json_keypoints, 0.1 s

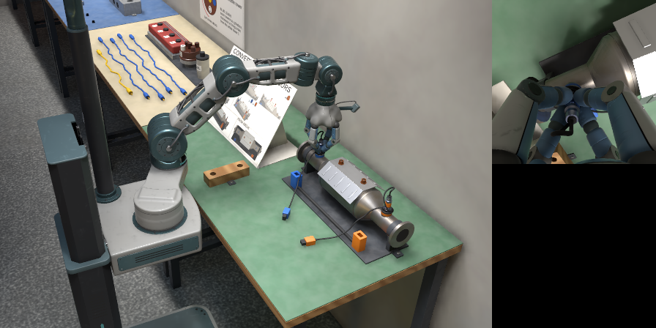R 610 46 138, 0 0 -100, -90 -44 0, 11, tips 0 -15 157, 13 0 156, 0 14 156, -16 0 157. Base. Camera -209 -1246 1118, 33 75 -57, 92 -40 0
{"arm": {"points": [610.1, 45.7, 258.0, 623.7, 52.5, 138.0, 596.3, 39.2, 138.0], "thumb": [0.0, -15.5, 156.5], "index": [12.8, 0.0, 155.9], "middle": [0.0, 14.1, 156.4], "ring": [-16.2, 0.0, 157.0]}, "base": [0.0, 0.0, 0.000]}

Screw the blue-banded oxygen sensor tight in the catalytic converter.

{"arm": {"points": [609.4, 48.2, 259.9, 618.6, 52.0, 139.9, 600.0, 44.6, 139.9], "thumb": [0.0, 14.5, 135.7], "index": [-26.7, 0.0, 121.2], "middle": [0.0, -27.6, 120.5], "ring": [27.8, 0.0, 120.0]}, "base": [0.1, 0.0, 0.000]}
